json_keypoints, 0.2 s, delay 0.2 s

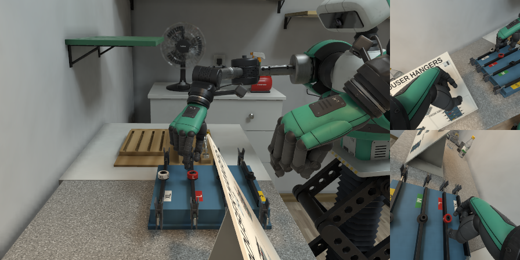R 523 176 106, 0 1 -100, 49 87 1, 21, tips 15 22 124, 15 73 126, 6 43 72, -10 39 63, -22 41 56. L 381 478 217, 3 -25 -97, -100 2 -4, 12, tips 15 -28 124, 15 -66 125, 7 -43 74, -10 -41 66, -21 -40 59. Base. Camera 553 926 421, -4 -95 -30, -100 4 2
{"right": {"points": [523.0, 174.7, 225.7, 513.2, 157.6, 105.5, 533.5, 193.4, 105.8], "thumb": [14.7, 21.8, 124.2], "index": [15.1, 72.8, 125.9], "middle": [6.5, 43.2, 72.0], "ring": [-9.7, 39.5, 62.6], "little": [-22.0, 40.7, 56.2]}, "left": {"points": [376.8, 508.2, 333.0, 364.7, 478.0, 216.4, 396.9, 477.3, 217.7], "thumb": [15.0, -27.6, 124.5], "index": [15.2, -66.4, 125.2], "middle": [6.5, -43.4, 73.8], "ring": [-9.7, -40.7, 66.2], "little": [-20.9, -39.5, 59.1]}, "base": [0.0, 0.0, 0.000]}

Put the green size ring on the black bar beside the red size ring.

{"right": {"points": [517.9, 78.2, 232.3, 514.4, 59.2, 112.0, 531.0, 97.5, 112.7], "thumb": [14.9, 21.8, 124.3], "index": [15.0, 73.0, 125.8], "middle": [6.5, 43.3, 73.8], "ring": [-9.7, 40.4, 66.1], "little": [-21.0, 38.7, 59.4]}, "left": {"points": [377.0, 507.1, 333.7, 364.7, 477.0, 217.0, 397.2, 476.3, 218.3], "thumb": [15.2, -27.7, 124.5], "index": [15.0, -66.3, 125.0], "middle": [6.4, -43.6, 73.8], "ring": [-9.7, -40.7, 65.8], "little": [-21.5, -39.5, 58.4]}, "base": [0.0, 0.2, 0.000]}
